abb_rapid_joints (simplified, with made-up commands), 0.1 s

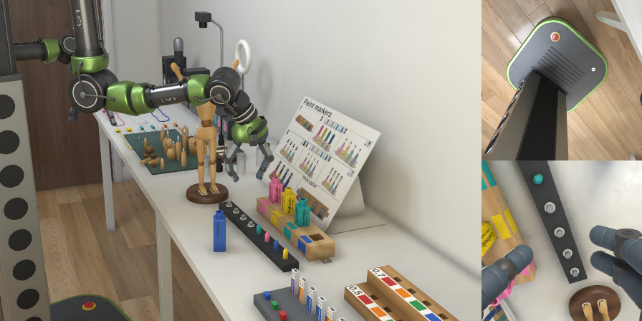R joints 53 -5 107 18 -69 152, 342 -523 166, -4 4 -100, -90 44 5, 46, tips 0 -32 145, 12 30 146, -12 31 146. L joints -2 -43 132 34 -67 119, 235 160 169, 0 0 -100, 57 -82 0, 126, tips 0 75 145, 12 -74 147, -12 -74 147. Torso joints 754. Base. Camera -507 -1597 697, 57 74 -34, 79 -61 1
T_ROB_R: MoveAbsJ [53.4,-5.1,106.9,18.0,-69.0,151.6], v10, fine, tool0;
T_ROB_R: g_MoveTo 45.8;
T_ROB_R: Set_thumb [0.0,-32.2,145.0];
T_ROB_R: Set_index [11.5,30.4,146.3];
T_ROB_R: Set_middle [-11.5,30.9,146.5];
T_ROB_L: MoveAbsJ [-1.6,-42.8,132.0,34.1,-67.0,119.1], v10, fine, tool0;
T_ROB_L: g_MoveTo 126.1;
T_ROB_L: Set_thumb [0.0,75.2,145.4];
T_ROB_L: Set_index [11.5,-74.1,146.5];
T_ROB_L: Set_middle [-11.5,-74.1,146.5];
Set_torso [754.3];
Set_base [0.0,0.0,0.0];

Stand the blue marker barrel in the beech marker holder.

T_ROB_R: MoveAbsJ [63.7,-8.3,109.8,19.9,-70.4,146.7], v500, fine, tool0;
T_ROB_R: Set_thumb [0.0,-32.4,145.0];
T_ROB_R: Set_index [11.5,30.6,146.3];
T_ROB_R: Set_middle [-11.5,31.4,146.5];
